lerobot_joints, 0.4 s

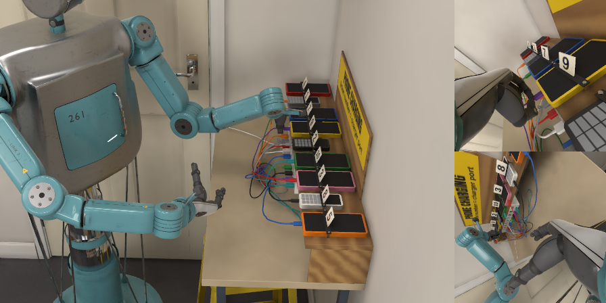R joints 55 7 -64 56 -60 63 -124, 432 124 201, -59 78 21, 35 48 -80, 96, tips 15 -12 123, 21 106 124, 4 106 125. L joints 27 10 24 92 -52 -112 82, 365 544 136, 2 19 -98, 62 -77 -14, 0, tips 16 -38 107, 20 -52 109, 6 -45 63. Torso joints 417. Base. Camera 1227 -711 1072, -54 62 -56, 75 66 0
{"right_j1.pos": 54.6, "right_j2.pos": 7.3, "right_j3.pos": -64.0, "right_j4.pos": 56.4, "right_j5.pos": -59.5, "right_j6.pos": 62.7, "right_j7.pos": -124.3, "right_grip.pos": 100, "right_thumb_x.pos": 15.1, "right_thumb_y.pos": -12.0, "right_thumb_z.pos": 123.1, "right_index_x.pos": 21.2, "right_index_y.pos": 105.6, "right_index_z.pos": 124.2, "right_middle_x.pos": 4.1, "right_middle_y.pos": 106.3, "right_middle_z.pos": 125.3, "left_j1.pos": 26.9, "left_j2.pos": 9.6, "left_j3.pos": 24.0, "left_j4.pos": 92.2, "left_j5.pos": -51.5, "left_j6.pos": -111.6, "left_j7.pos": 82.5, "left_grip.pos": 0, "left_thumb_x.pos": 16.0, "left_thumb_y.pos": -38.2, "left_thumb_z.pos": 106.8, "left_index_x.pos": 19.7, "left_index_y.pos": -52.2, "left_index_z.pos": 109.1, "left_middle_x.pos": 6.3, "left_middle_y.pos": -45.0, "left_middle_z.pos": 62.5, "t1.pos": 416.8, "forward.pos": 0.0, "left.pos": 0.0, "turn_left.pos": 0.0}

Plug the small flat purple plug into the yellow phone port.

{"right_j1.pos": 54.6, "right_j2.pos": 7.2, "right_j3.pos": -64.0, "right_j4.pos": 56.2, "right_j5.pos": -59.5, "right_j6.pos": 62.7, "right_j7.pos": -124.4, "right_grip.pos": 100, "right_thumb_x.pos": 15.0, "right_thumb_y.pos": -12.0, "right_thumb_z.pos": 123.1, "right_index_x.pos": 21.2, "right_index_y.pos": 105.6, "right_index_z.pos": 124.3, "right_middle_x.pos": 4.0, "right_middle_y.pos": 106.3, "right_middle_z.pos": 125.3, "left_j1.pos": 27.3, "left_j2.pos": 9.8, "left_j3.pos": 23.9, "left_j4.pos": 91.5, "left_j5.pos": -51.4, "left_j6.pos": -111.3, "left_j7.pos": 82.5, "left_grip.pos": 8, "left_thumb_x.pos": 17.9, "left_thumb_y.pos": -30.3, "left_thumb_z.pos": 106.5, "left_index_x.pos": 18.1, "left_index_y.pos": -63.7, "left_index_z.pos": 107.5, "left_middle_x.pos": 6.3, "left_middle_y.pos": -43.6, "left_middle_z.pos": 73.7, "t1.pos": 416.8, "forward.pos": 0.0, "left.pos": -0.1, "turn_left.pos": 0.0}
